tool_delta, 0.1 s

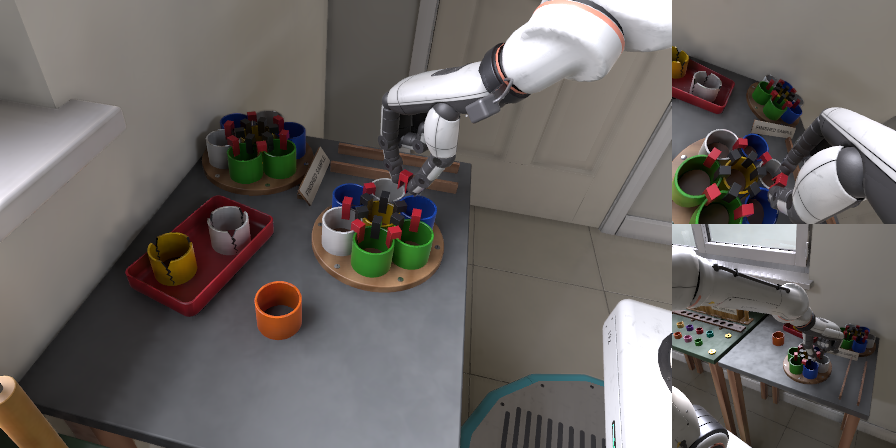R 120 400 546, -3 100 5, -69 -6 72, 0, tips 22 51 176, 23 81 177, 9 63 89, -14 60 80, -31 59 73. Base. Camera 493, 3 67 74, 100 -5 0

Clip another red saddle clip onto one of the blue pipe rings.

R500500504500500500499t502520494i504481493m500500500r500500500l501500500 B500500500
